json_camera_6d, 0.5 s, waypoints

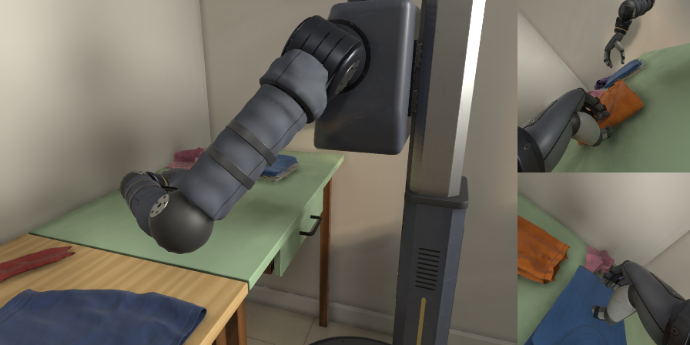R 5 -80 1254, -27 86 44, -85 -43 31, 45, tips 15 17 124, 21 77 125, 4 77 125, -13 77 122, -28 79 109. L -188 68 1032, 22 60 77, -24 79 -56, 18, tips 15 -30 124, 21 -62 126, 4 -63 125, -12 -64 122, -28 -66 109. Base. Camera 1201, -4 -95 -31
{"right": {"position": [0.005, -0.080, 1.254], "rotation": [-0.453, 0.296, -0.841, -0.851, -0.425, 0.309], "gripper": 0.045, "thumb": [0.015, 0.017, 0.124], "index": [0.021, 0.077, 0.125], "middle": [0.004, 0.077, 0.125], "ring": [-0.013, 0.077, 0.122], "little": [-0.028, 0.079, 0.109]}, "left": {"position": [-0.188, 0.068, 1.032], "rotation": [0.945, 0.064, -0.320, -0.243, 0.795, -0.556], "gripper": 0.018, "thumb": [0.015, -0.030, 0.124], "index": [0.021, -0.062, 0.126], "middle": [0.004, -0.063, 0.125], "ring": [-0.012, -0.064, 0.122], "little": [-0.028, -0.066, 0.109]}, "base": [0.000, 0.000, 0.000]}

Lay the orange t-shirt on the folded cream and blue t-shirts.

{"right": {"position": [0.005, -0.080, 1.254], "rotation": [-0.453, 0.296, -0.841, -0.851, -0.425, 0.309], "gripper": 0.045, "thumb": [0.015, 0.016, 0.124], "index": [0.021, 0.077, 0.125], "middle": [0.004, 0.077, 0.125], "ring": [-0.013, 0.076, 0.122], "little": [-0.028, 0.079, 0.109]}, "left": {"position": [-0.186, 0.072, 1.039], "rotation": [0.945, 0.064, -0.321, -0.242, 0.795, -0.556], "gripper": 0.003, "thumb": [0.015, -0.035, 0.125], "index": [0.021, -0.051, 0.126], "middle": [0.004, -0.054, 0.126], "ring": [-0.012, -0.054, 0.122], "little": [-0.028, -0.056, 0.109]}, "base": [0.000, 0.000, 0.000]}
